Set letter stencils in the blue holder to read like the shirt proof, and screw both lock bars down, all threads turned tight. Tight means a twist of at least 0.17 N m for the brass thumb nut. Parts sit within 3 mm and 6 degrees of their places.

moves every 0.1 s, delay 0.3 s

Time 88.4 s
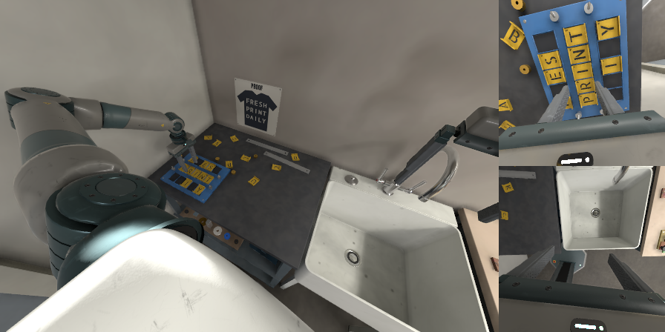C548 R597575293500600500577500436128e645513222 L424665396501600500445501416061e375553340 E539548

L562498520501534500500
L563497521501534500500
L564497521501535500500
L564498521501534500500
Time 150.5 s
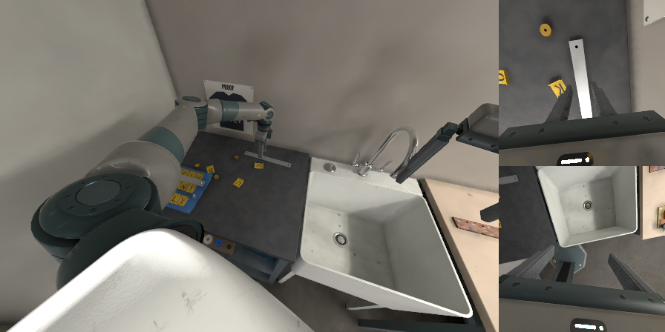C548 R597574292500600500577500436128e643512221 L518667420500600500539501592045e450574373 E539548

L527514488
L527518488500501500500
L516517492
L505513497
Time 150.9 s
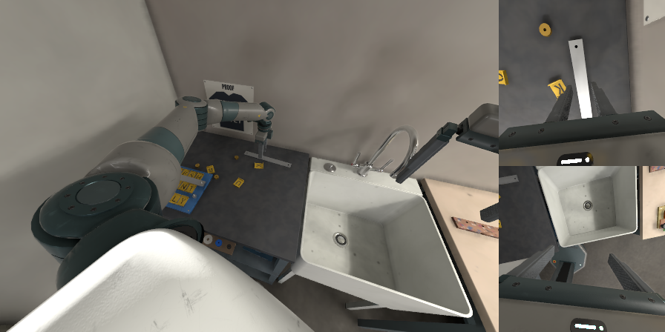C548 R597574292500600500577500436128e644513221 L519668420500600500539500592045e451575373 E539548

L500509498
L499504499
hold
hold
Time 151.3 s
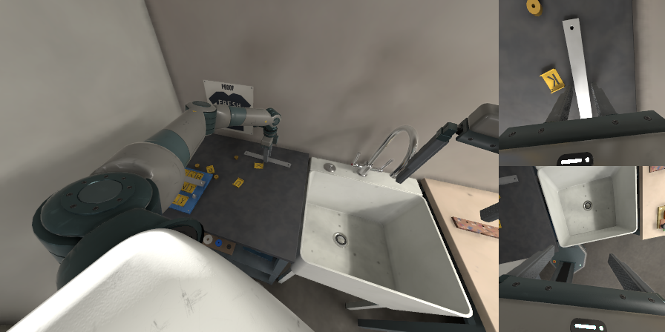C548 R597574292500600500577500436128e643512221 L525674417500600500539500592045e457578372 E539548

L500499498500500500476
hold
hold
hold
